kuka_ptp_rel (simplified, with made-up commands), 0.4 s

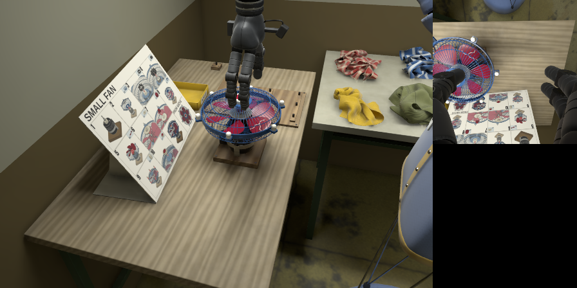R joints 137 18 -105 114 -70 41 96, 580 47 344, -1 2 -100, -3 100 2, 127, tips 0 -76 177, 15 74 178, -15 74 178. Torso joints 622. Base. Camera 316 779 782, 34 -70 -62, -91 -41 -4

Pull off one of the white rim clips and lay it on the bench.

PTP_REL {A1 -1.87, A2 0.52, A3 -3.98, A4 -3.13, A5 1.27, A6 -1.75, A7 -7.56}
GRIP(99.5)
SET_thumb({thumb_x 0.0, thumb_y 9.1, thumb_z 0.6})
SET_index({index_x 0.0, index_y -14.5, index_z 0.5})
SET_middle({middle_x 0.0, middle_y -14.5, middle_z 0.5})
SET_torso({t1 -0.8})
